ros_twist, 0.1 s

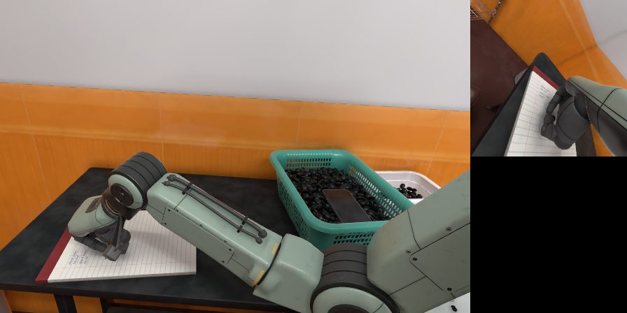R 331 625 11, 33 -5 -94, 17 99 0, 0, tips 22 44 129, 25 64 131, 8 53 81, -13 50 72. Camera -137 355 470, 90 3 -43, 5 -100 5

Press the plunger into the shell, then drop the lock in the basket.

twist: {linear: {x: 0.000, y: 0.000, z: 0.000}, angular: {x: 0.00, y: 0.00, z: 0.00}}
gripper: {position: 0.000}
thumb: {thumb_x: 0.000, thumb_y: 0.000, thumb_z: 0.000}
index: {index_x: 0.000, index_y: 0.000, index_z: 0.000}
middle: {middle_x: 0.000, middle_y: -0.001, middle_z: -0.012}
ring: {ring_x: 0.000, ring_y: 0.000, ring_z: 0.000}
